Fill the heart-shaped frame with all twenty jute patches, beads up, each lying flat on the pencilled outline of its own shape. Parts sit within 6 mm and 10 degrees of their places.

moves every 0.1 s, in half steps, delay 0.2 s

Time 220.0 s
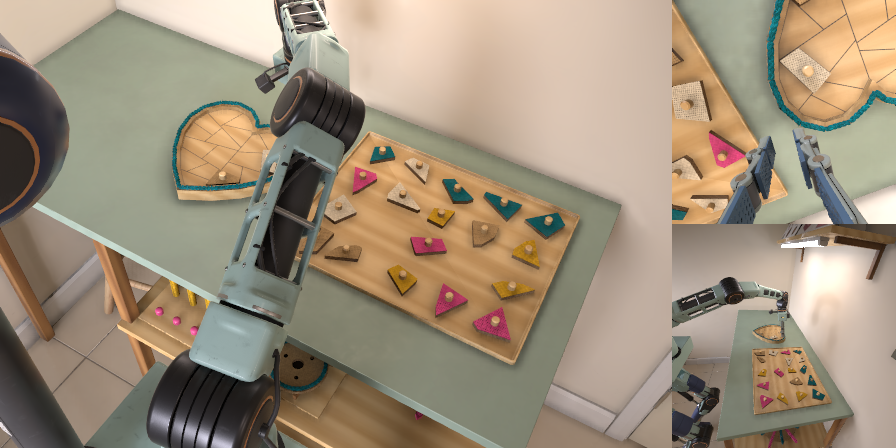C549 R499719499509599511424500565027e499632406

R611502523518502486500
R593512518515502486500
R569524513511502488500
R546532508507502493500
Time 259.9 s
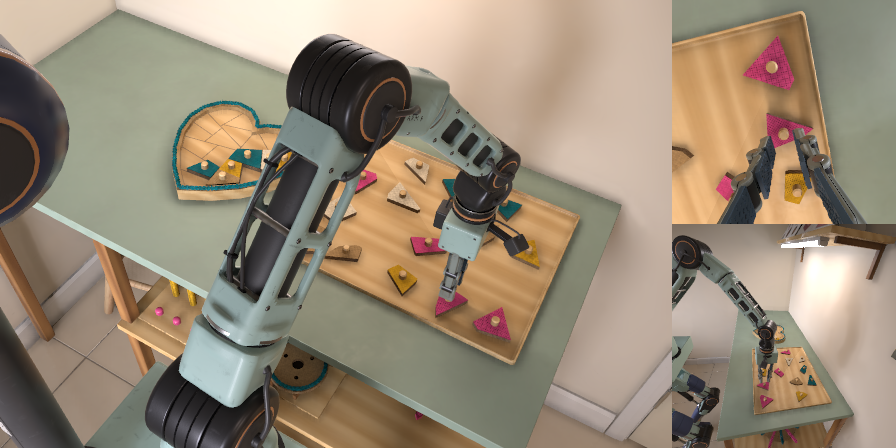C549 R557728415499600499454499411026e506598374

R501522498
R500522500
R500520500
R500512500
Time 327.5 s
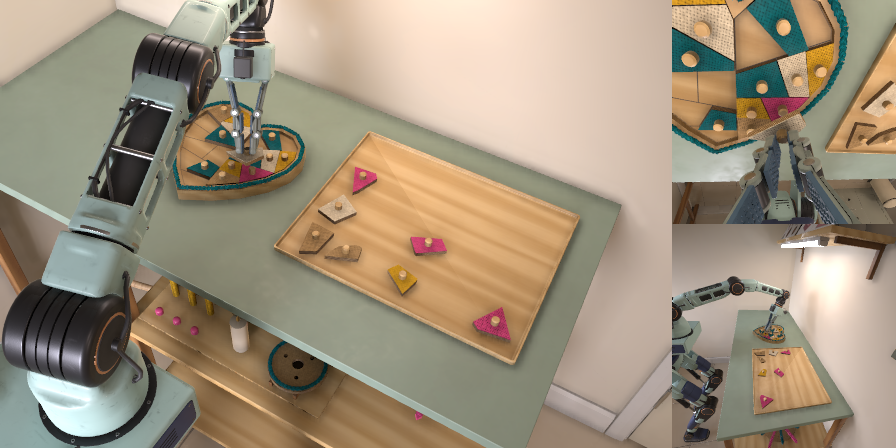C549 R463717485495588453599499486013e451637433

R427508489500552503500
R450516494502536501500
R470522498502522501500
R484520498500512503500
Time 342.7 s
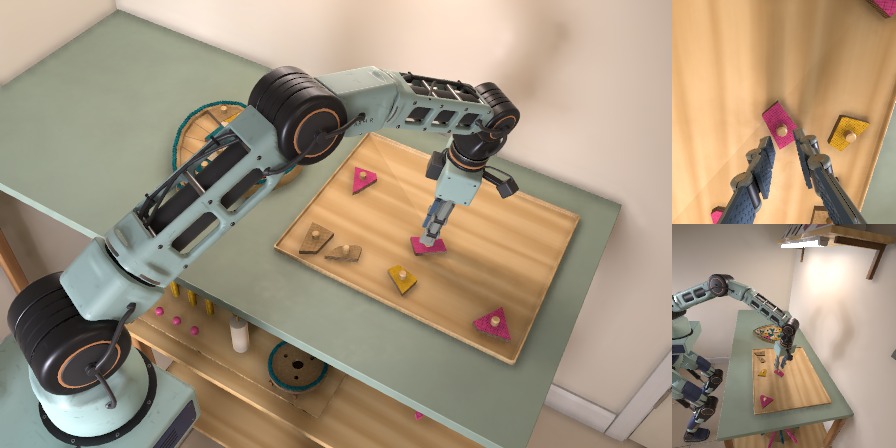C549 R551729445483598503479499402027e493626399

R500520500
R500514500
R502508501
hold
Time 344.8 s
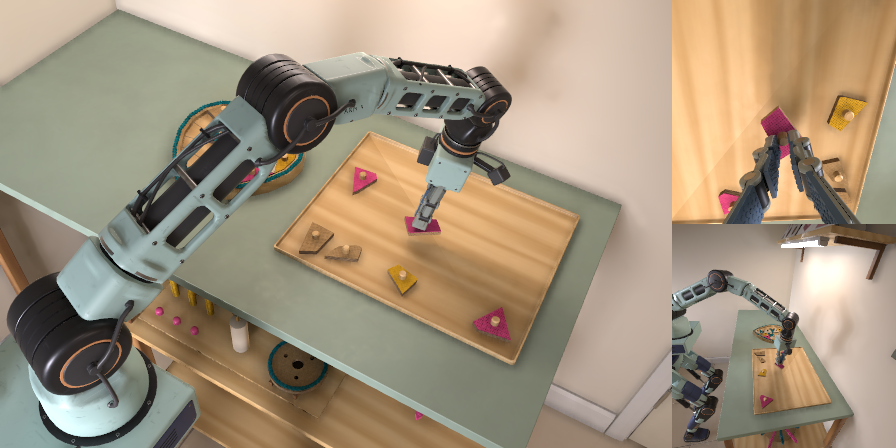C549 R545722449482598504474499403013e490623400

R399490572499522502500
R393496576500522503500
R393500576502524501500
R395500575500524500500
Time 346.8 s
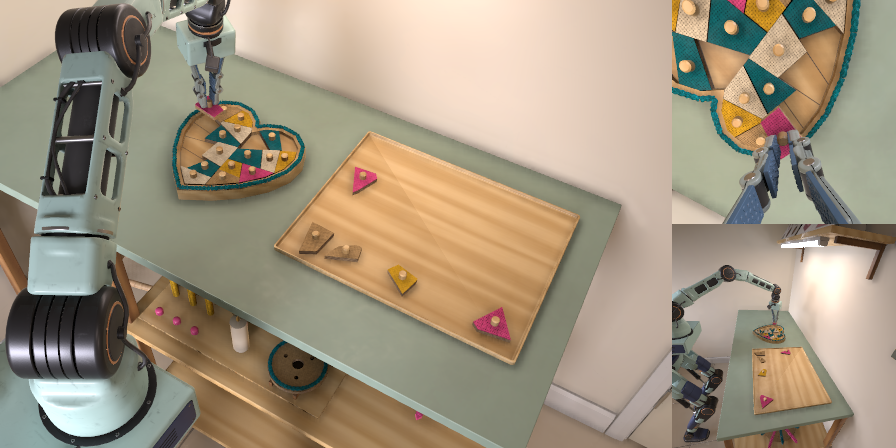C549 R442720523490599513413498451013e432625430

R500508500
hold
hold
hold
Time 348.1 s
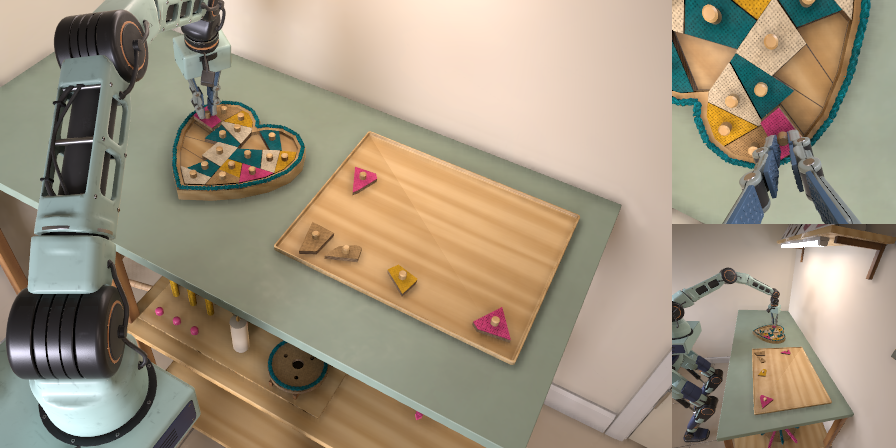C549 R440728524492599514412500452013e430628432

R500510500
hold
hold
R500504500498500499510
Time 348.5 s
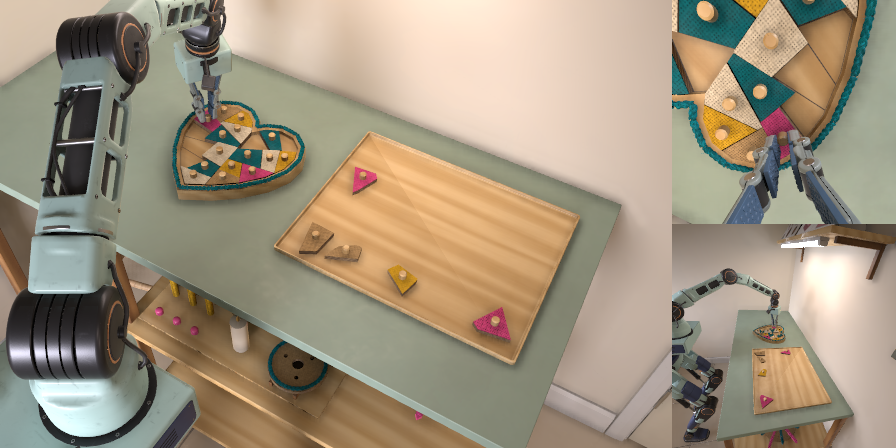C549 R440730524492599515412500452013e430629432

R500504500498500499509
R500504500500500500500
hold
R500494500
R500486500
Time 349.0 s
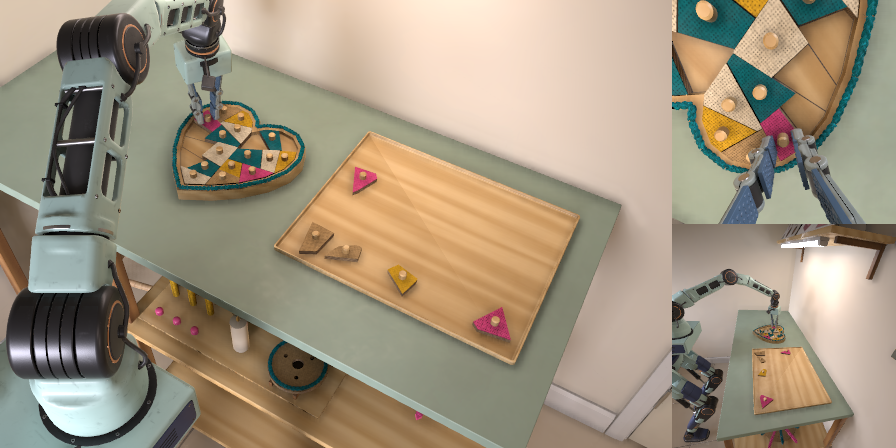C549 R440731524492599514412500452022e430630433

R501474498
R505462494500498500500
R516460484500494500504
R533462472498490499500
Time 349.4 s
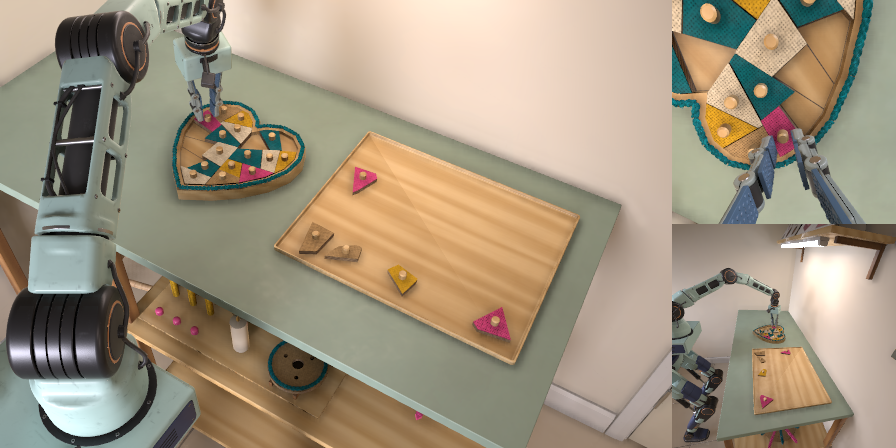C549 R440728524492599514412500452022e430628432

R552470456498484499500
R566482439497476500500
R580492427496472499500
R589498421497470498500
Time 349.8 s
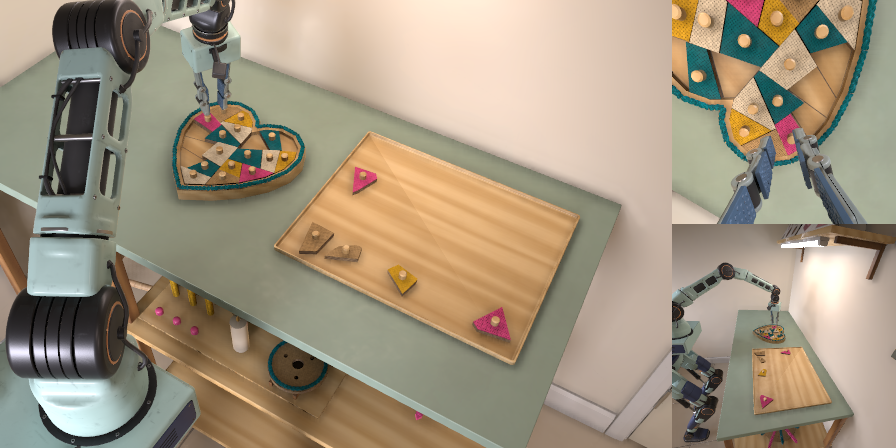C549 R447720518492599513416500445026e433620427

R591500418497468498500
R592502416497468498500
R595502416495468496500
R592500416495468496500
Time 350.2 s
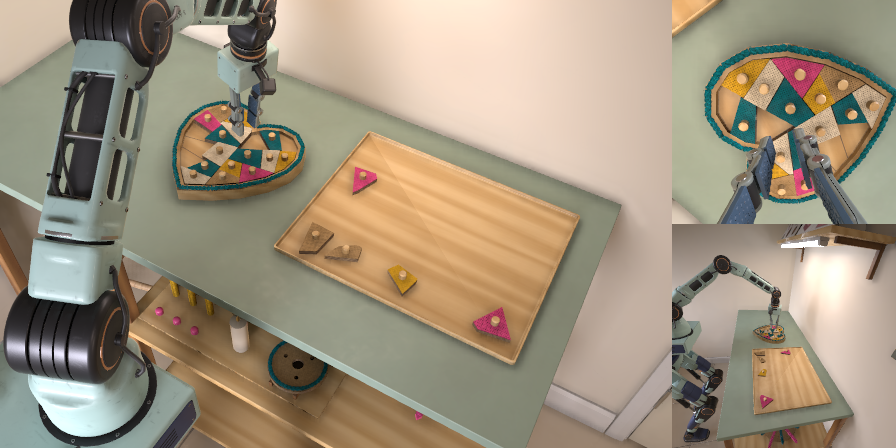C549 R466719501490599510431500427026e443611420

R591500418498468496500
R592500416498468496500
R594502415498466496500
R591502418497468498500
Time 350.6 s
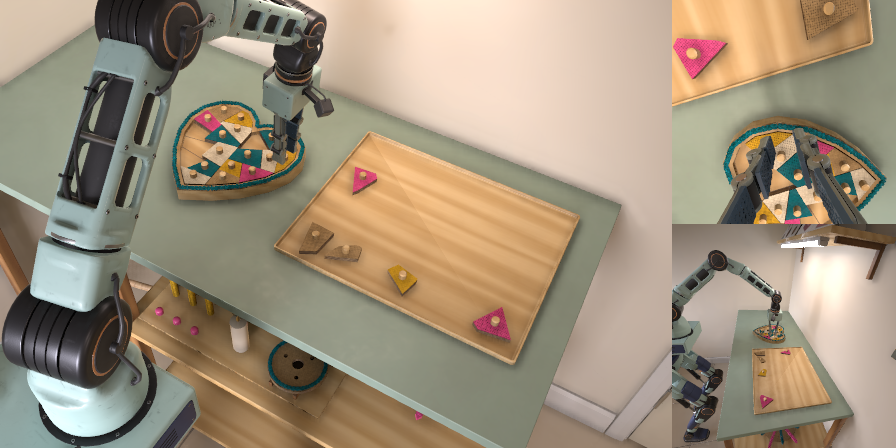C549 R486719483490599506451500413026e453606412

R595500416496468495500
R592500416498468496500
R592500416498468496500
R595500416498468496500e548500463
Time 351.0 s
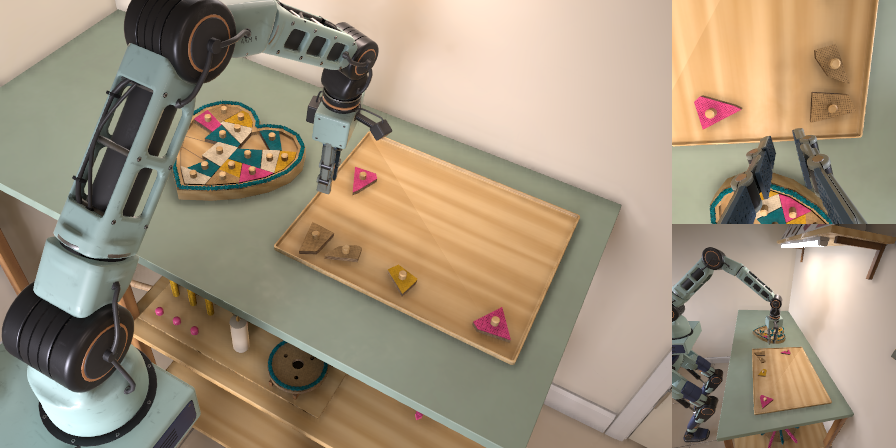C549 R507719464491600502474500403026e463604404

R593500419498468496500e550502462
R594500415498468496500e546506464
R594502415500466497500
R592500416501466496500
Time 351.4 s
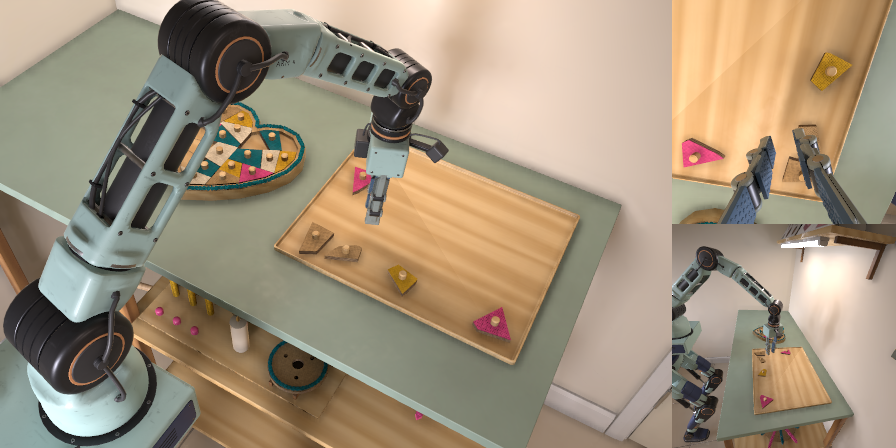C549 R527719446494600500498500400026e473603396

R595500416499468494500
R594500417499468494500
R593502419501468496500
R590500419500468497500
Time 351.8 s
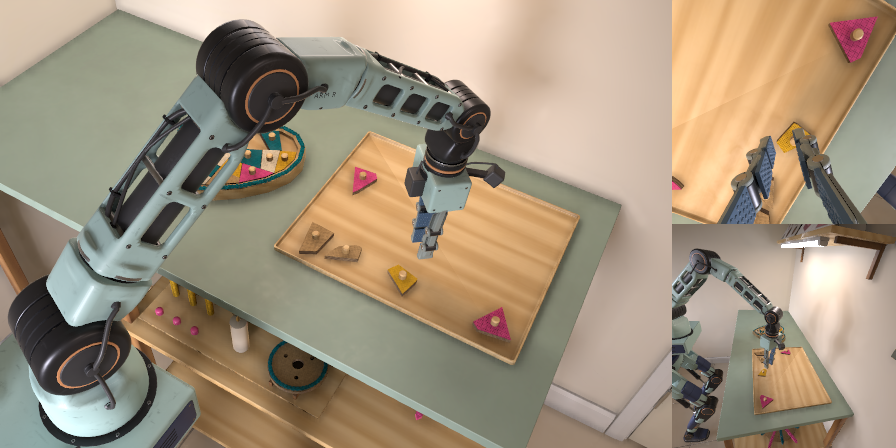C549 R547719427496600499523500403026e483606388

R584506425500472497500
R570514437501476496500
R552524451501482496500
R535530468500488497500
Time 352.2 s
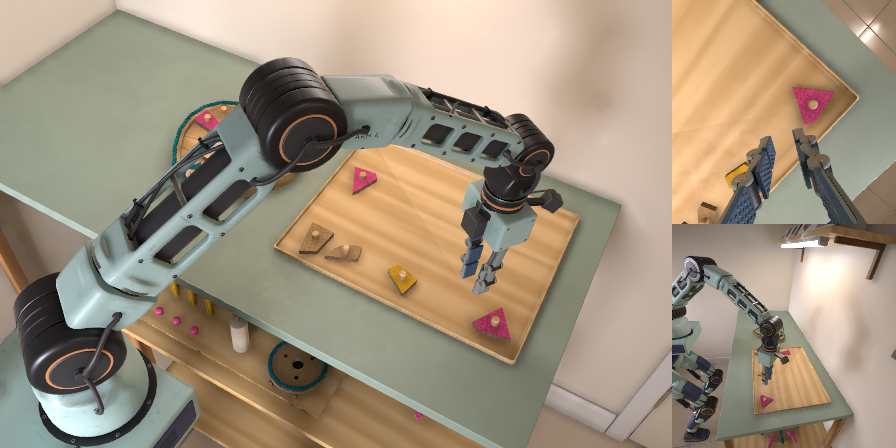C549 R567719410498600499545500411026e494612380

R519530484498494499500
R509524494
R503514500501500498500
R500506500
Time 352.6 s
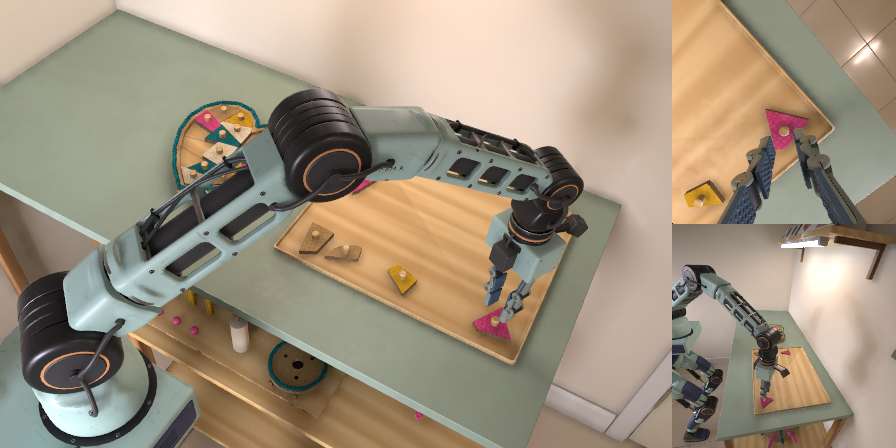C549 R575726402499600499554499416026e500618377

hold
hold
hold
R499506502
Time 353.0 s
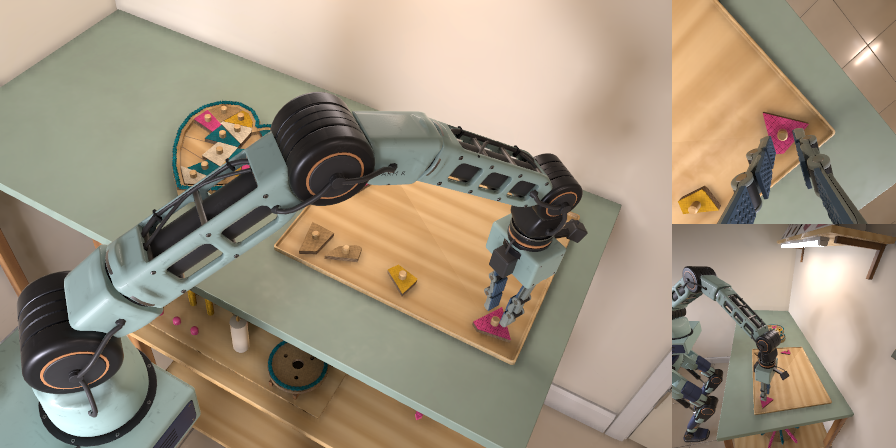C549 R576727402500600499554499416026e500618377

R499512502
R499520502
R500522500
R500524500
R500520500
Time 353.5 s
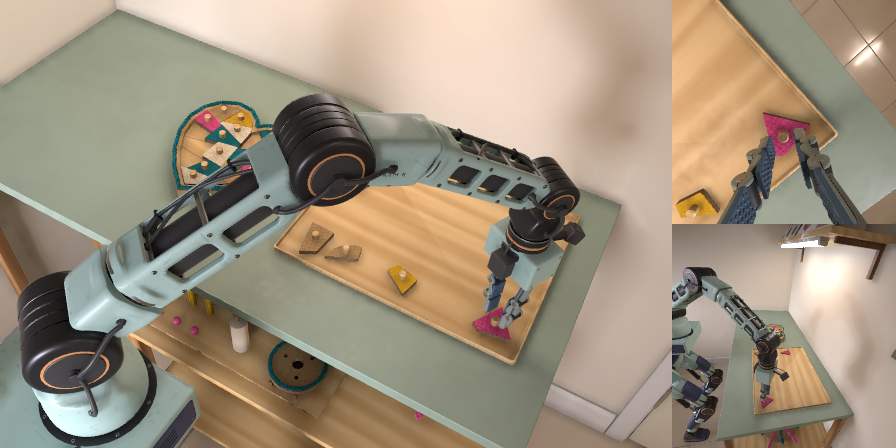C549 R576730402500600499554499416026e501619377

R500514500
R500508500
hold
hold
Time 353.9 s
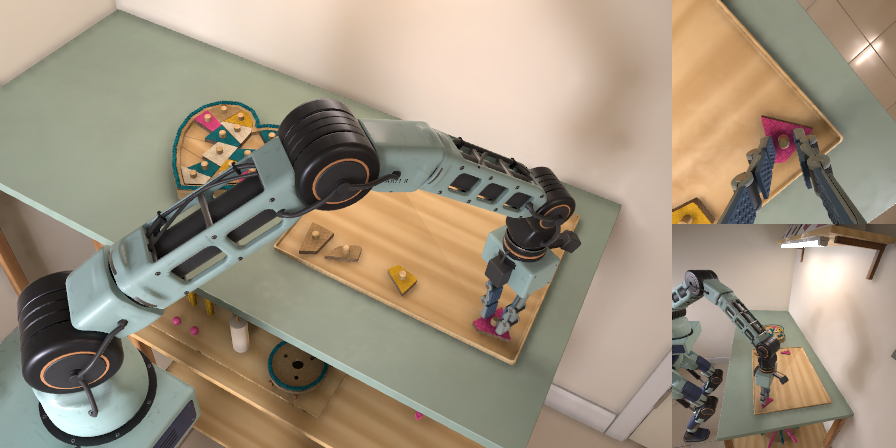C549 R576734402500600499554500416026e502621377

R500500500500500500474
hold
hold
hold
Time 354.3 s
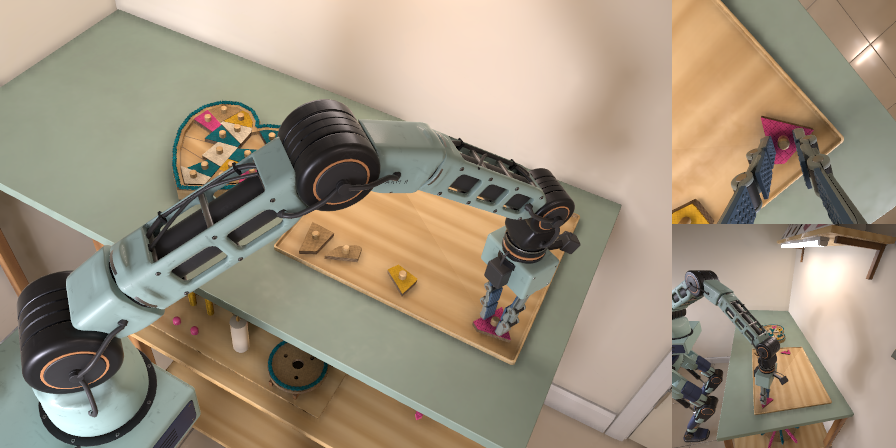C549 R576734402500600499554500416024e502622377

hold
hold
hold
hold
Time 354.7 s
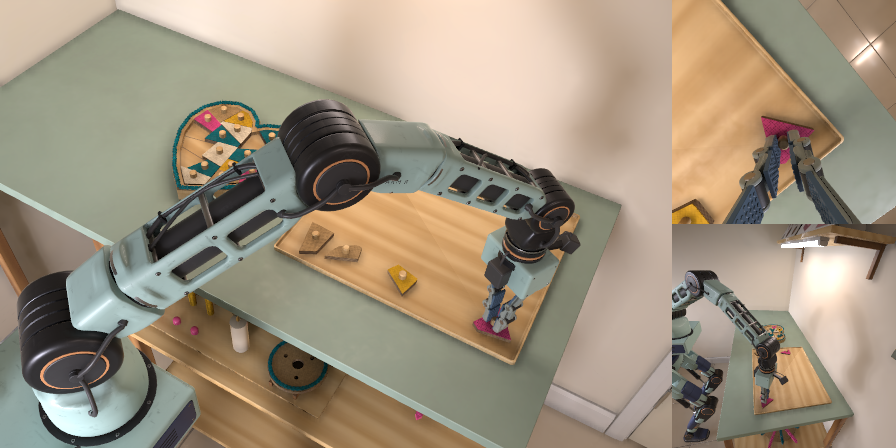C549 R576734402500600499554500416013e502622377

R500488500
R499476502
R493460507500502500500
R485450514500506500500
R469446529500514500500
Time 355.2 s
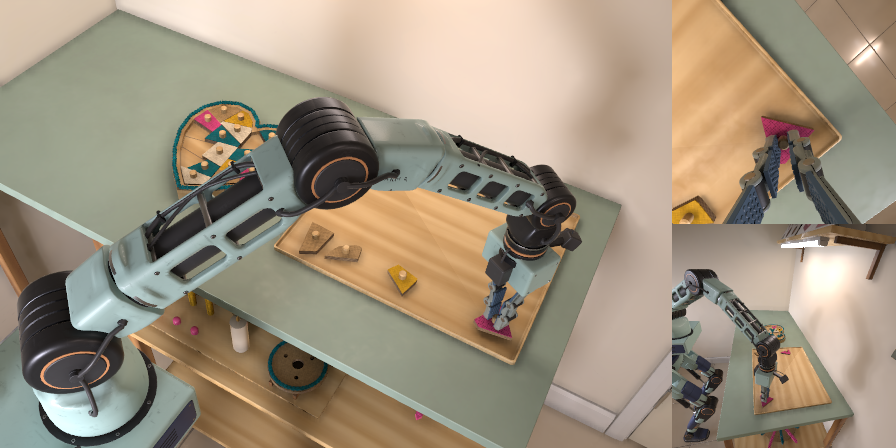C549 R576732403500600499554499416013e501620377

R449450547499522502500
R429464567499530502500
R417478581499536502500
R411490586500538500500
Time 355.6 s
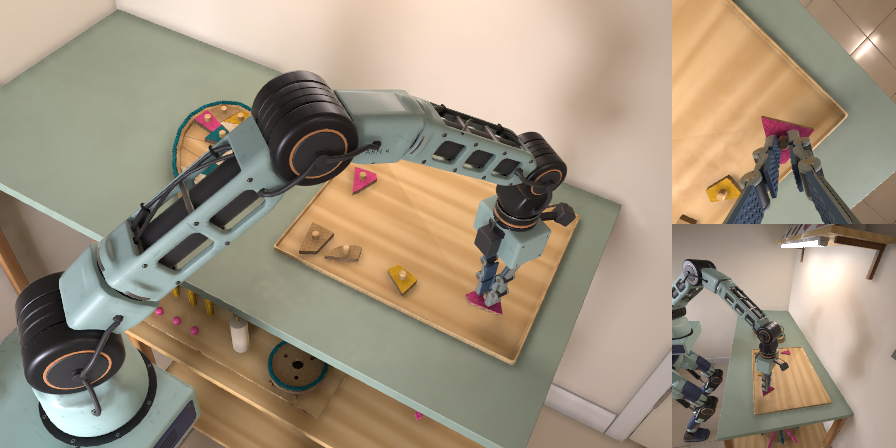C549 R569721409500600499545499411013e494612380

R407496591502540501500
R405500592500542503500
R403500593500542503500
R405500592502542501500
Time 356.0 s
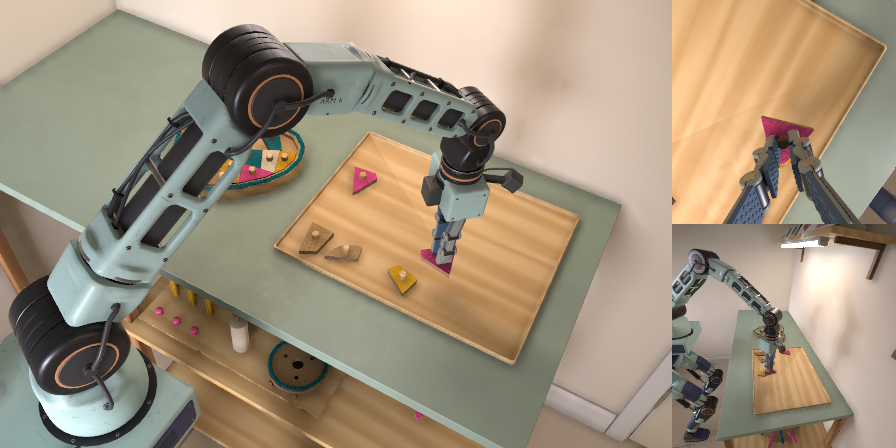C549 R550718427500600499518499402013e482605389

R405500592502542501500
R407500591500542500500
R406502593499542502500
R405500592502540501500
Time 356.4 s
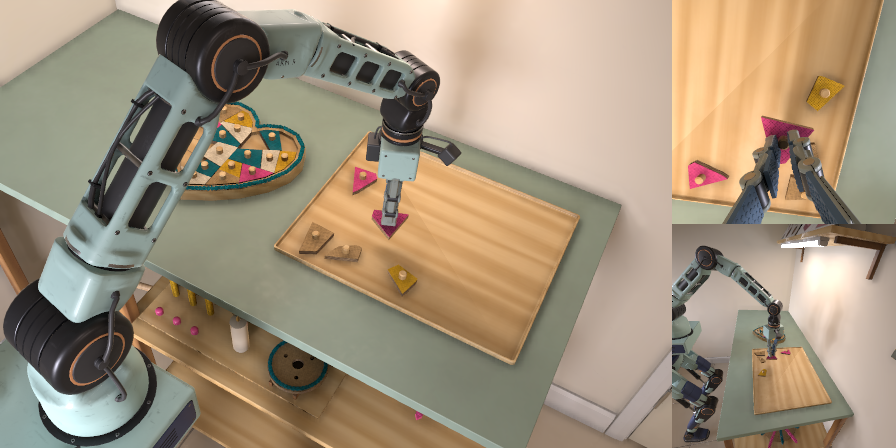C549 R529718447499600500486500401013e470603398

R405500592502540501500
R406498593502542501500
R406500593500542500500
R406500593500542500500
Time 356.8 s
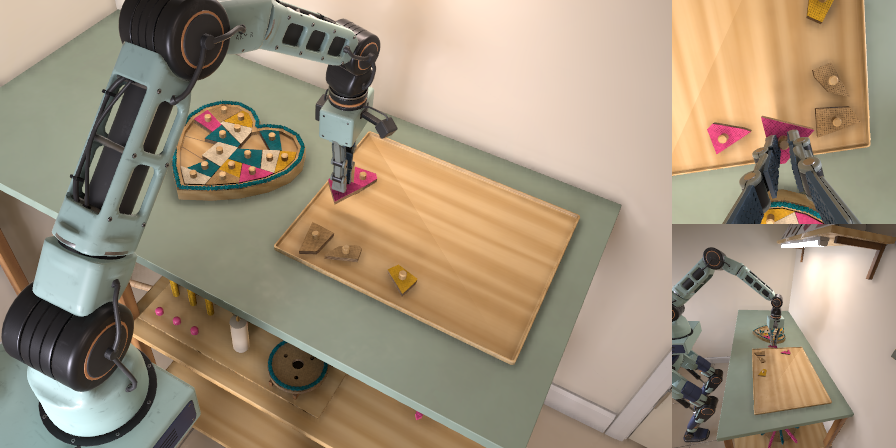C549 R508718467499600499456499410013e459605408

R405500592502542501500
R406500590502540501500
R410500588502538501500
R422504577500534500500
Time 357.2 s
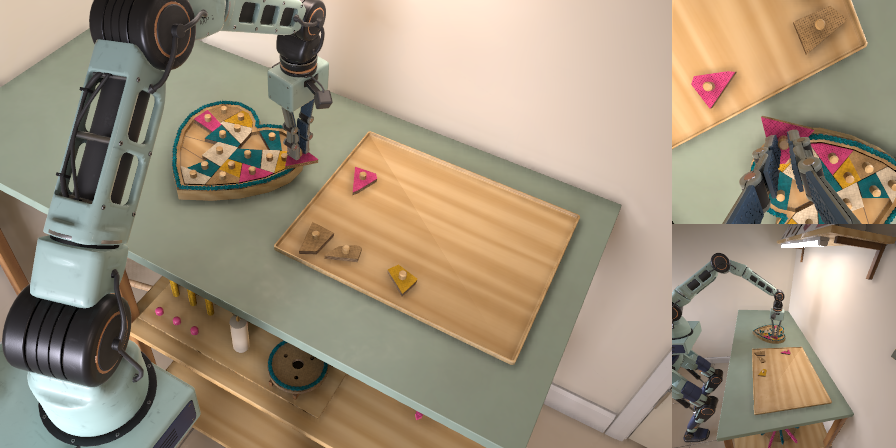C549 R487718488499600499430499429013e447611418

R437508563502530501500
R456516544502520501500
R474522526502512501500
R488522513
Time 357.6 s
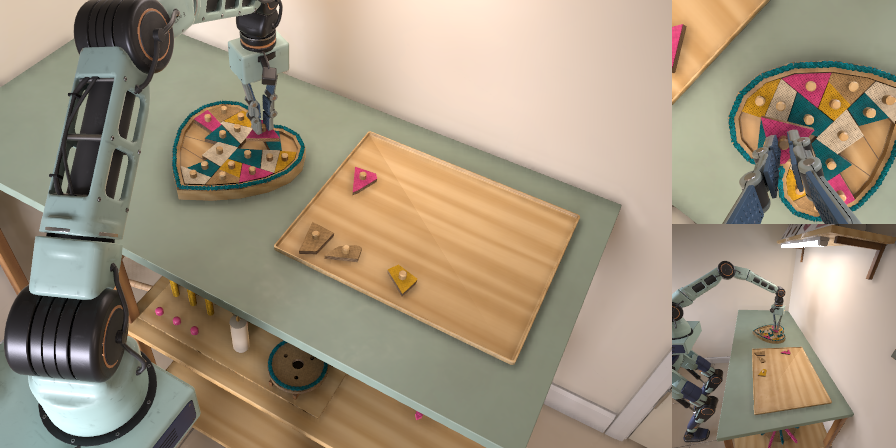C549 R470719504499600499414499449013e439620427

R496516505
R500508500500500500500
hold
hold
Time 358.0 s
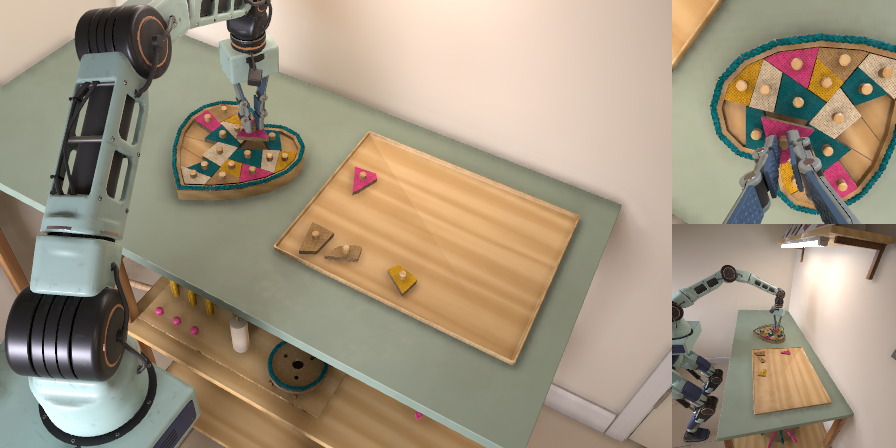C549 R466723508499600500411499454013e438624429

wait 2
R500504500
R500510500500500497500
R501516498
R501518498
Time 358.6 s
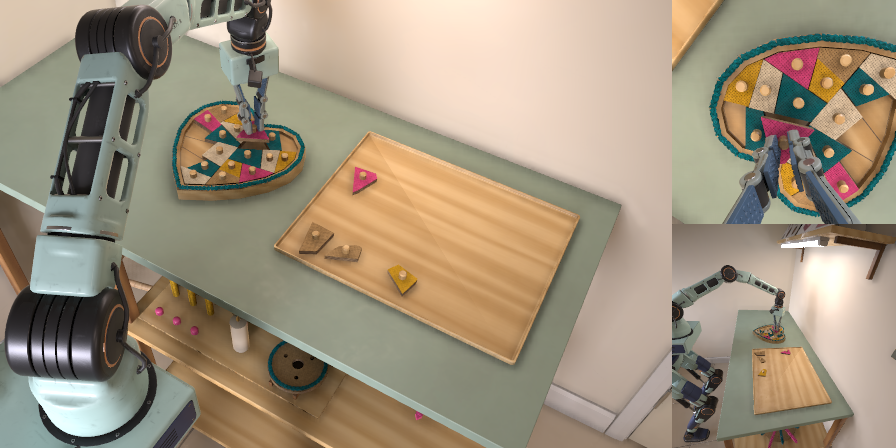C549 R466724508499600500411499454013e438625430

R500518500
R499516502
R499514502
R500514500
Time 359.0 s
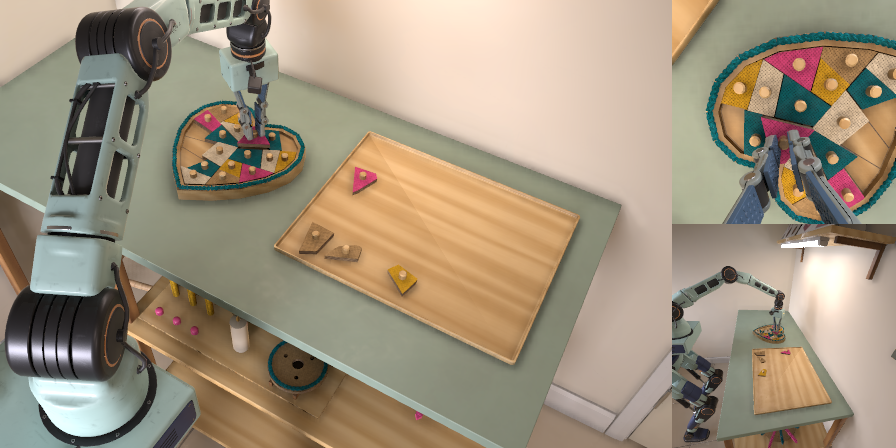C549 R466727508500600499411500454013e437626430

R500512500
R500510500
hold
hold
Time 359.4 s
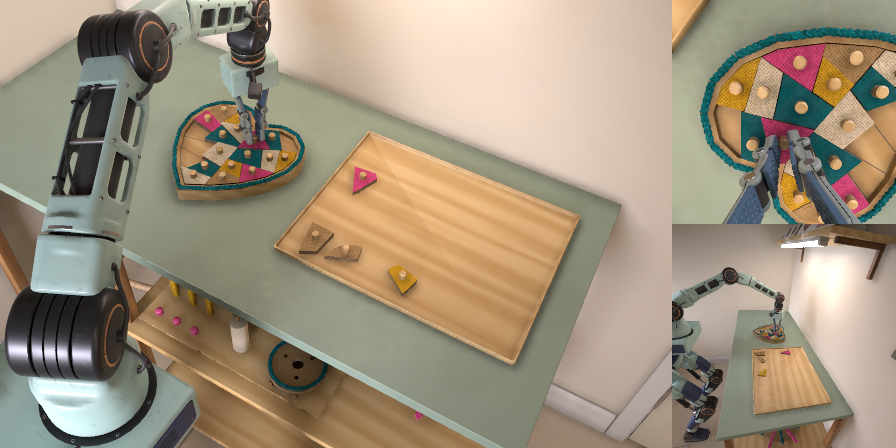C549 R466730508500600499411500454013e438627431

R500502500500500500510
R500502500500500500509
hold
hold
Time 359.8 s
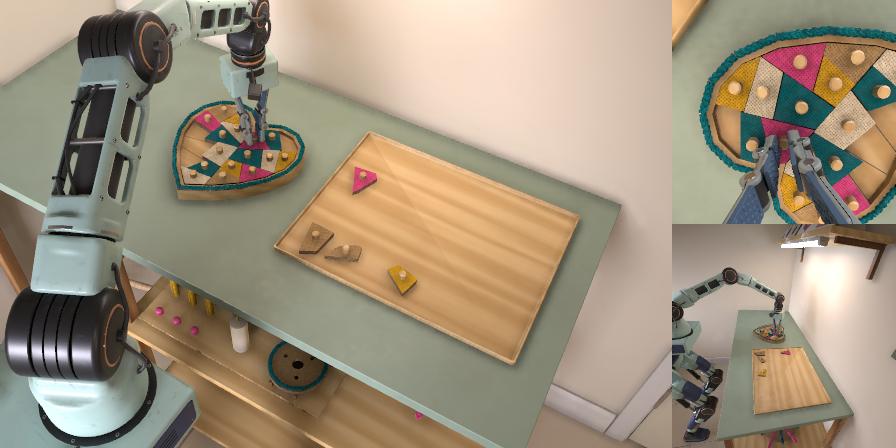C549 R466731508500600499411500454014e437628431

hold
R500490500
R501480498
R502466497500498500500
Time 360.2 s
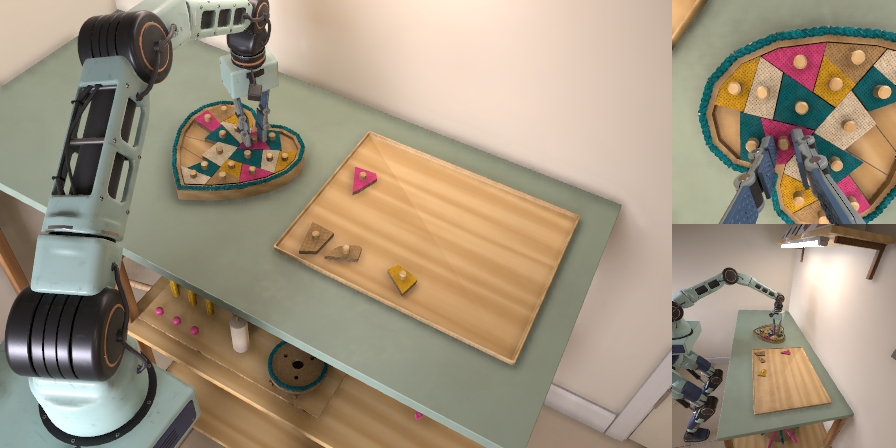C549 R466731508500600499411500454022e437628431

R504460491500494500504
R511458478500482500500
R520464462500468500500
R530478445500454500500
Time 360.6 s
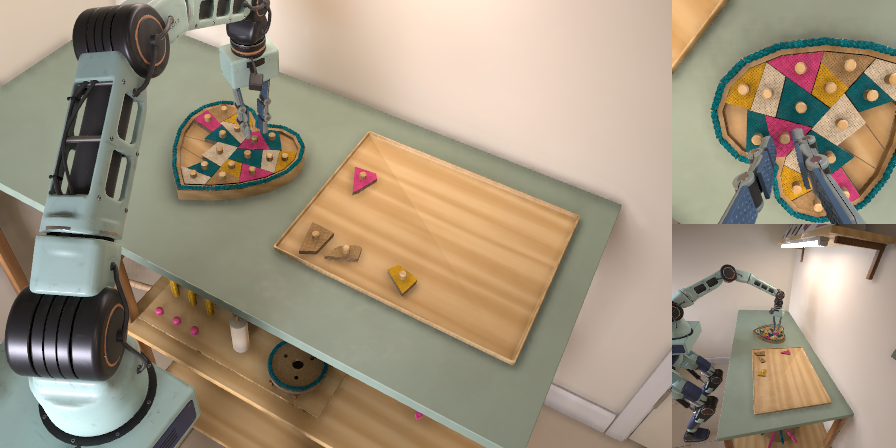C549 R467723506500600500413500450026e437624429

R539490429498442499500
R544498418498430499500
R546500415499426502500
R549500412499426502500
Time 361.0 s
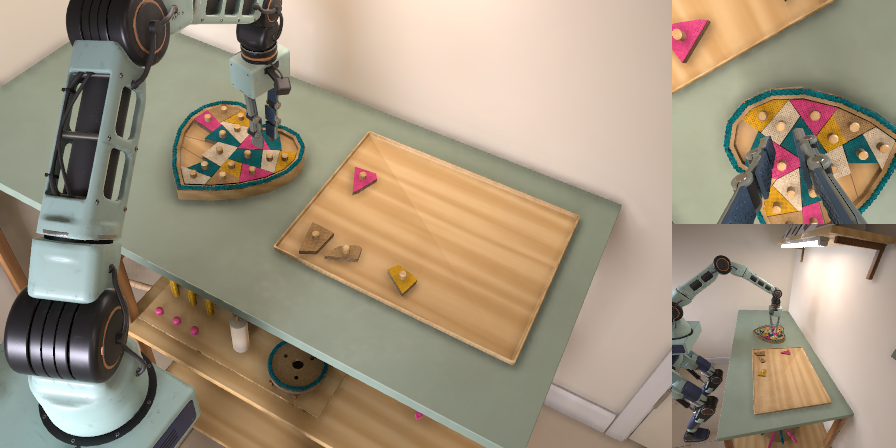C549 R474719493501600500438500421026e440613421

R549500412498424499500
R547500411498424499500
R546500412497426500500
R549502412497424500500
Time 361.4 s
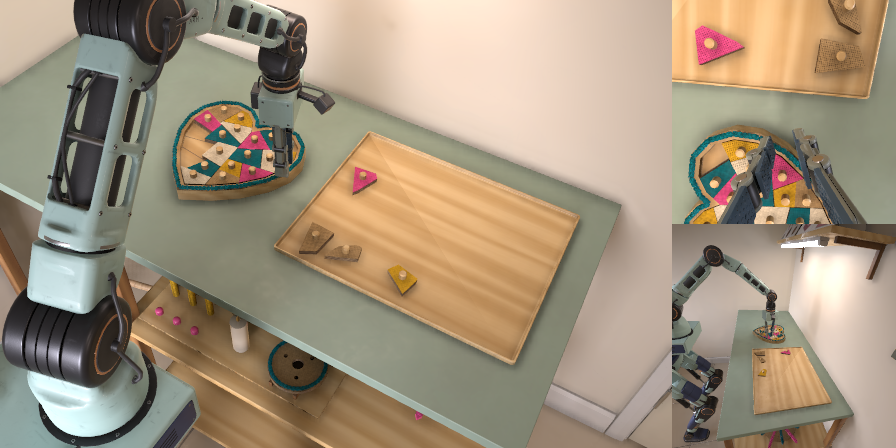C549 R485719474501600500491500400026e448602409

R545502417499428502500
R540510428497438500500e536484457
R533518440497448500500
R522526459497464500500
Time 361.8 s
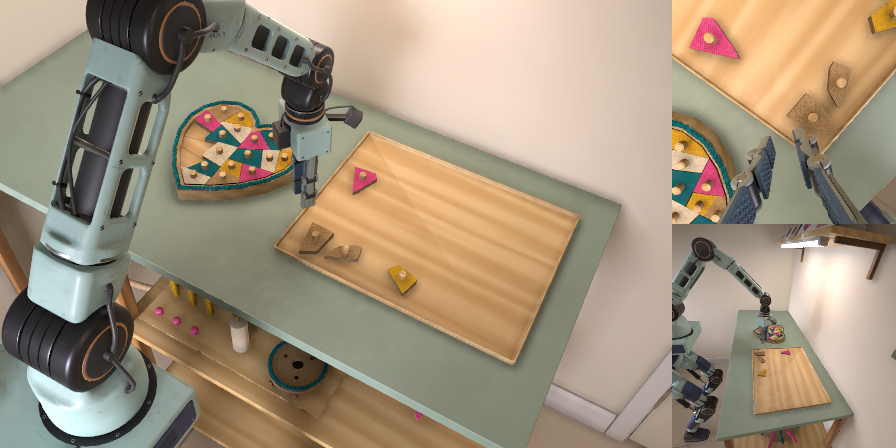C549 R495719456500600500544500410026e456595398

R513532475500478500500
R507530487500488500500
R504520495
R500512500
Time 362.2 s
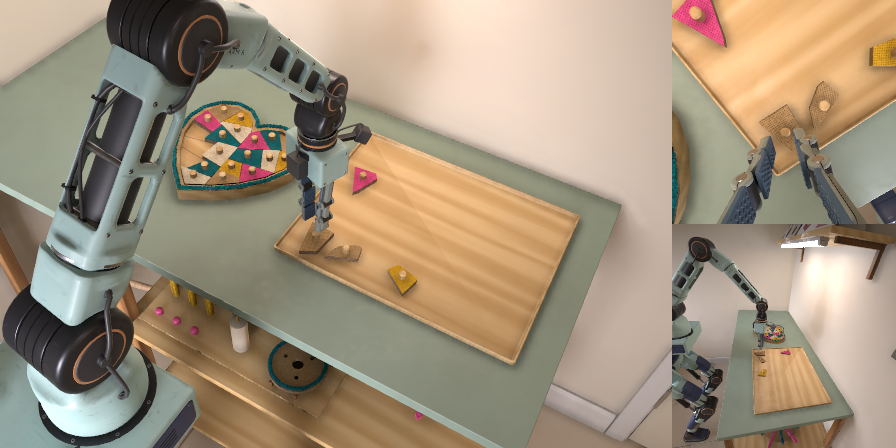C549 R499725448499600500565500424026e462595394

hold
hold
hold
R500504500
R500510500
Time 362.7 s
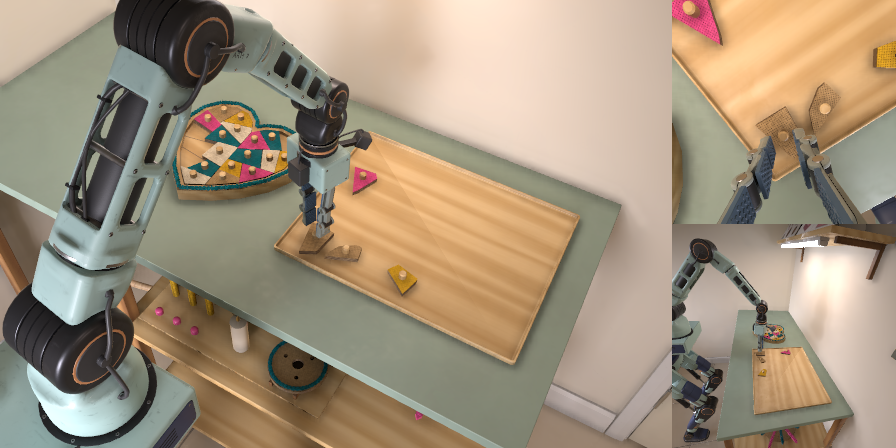C549 R499728448499600499565500424026e463596395

R500518500
R500522500
R500522500
R500518500
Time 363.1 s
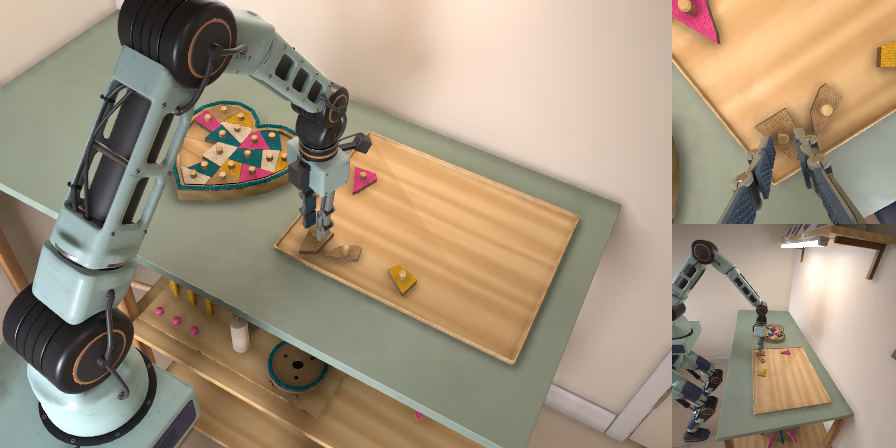C549 R499730448499600499565500424026e464597396

R500512500
R500508500
hold
hold
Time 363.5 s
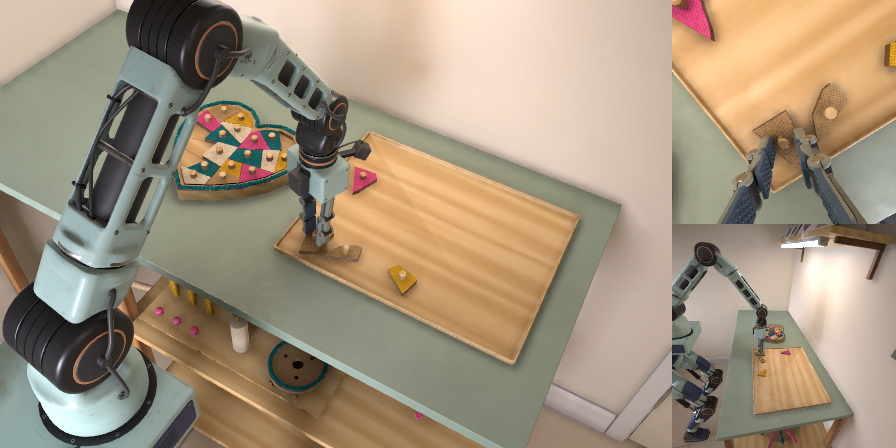C549 R499734448499600499565500424026e465599397

R500500500500500500474
hold
hold
hold
hold
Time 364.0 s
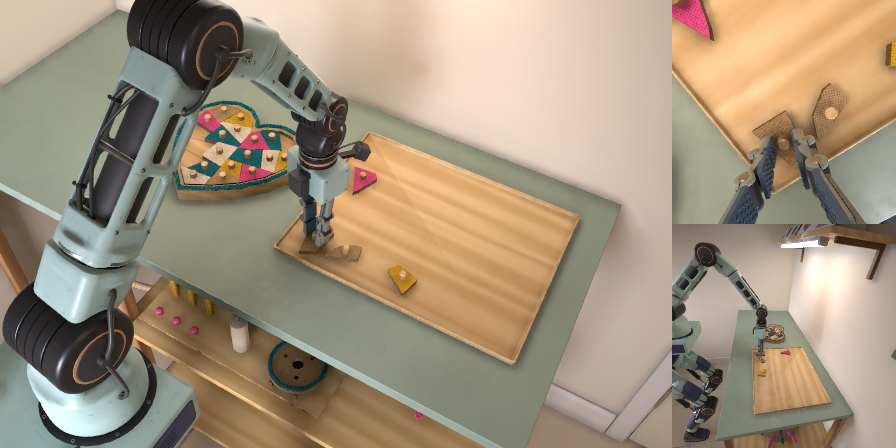C549 R499734448499600499565500424018e465599398

hold
hold
hold
R500490500
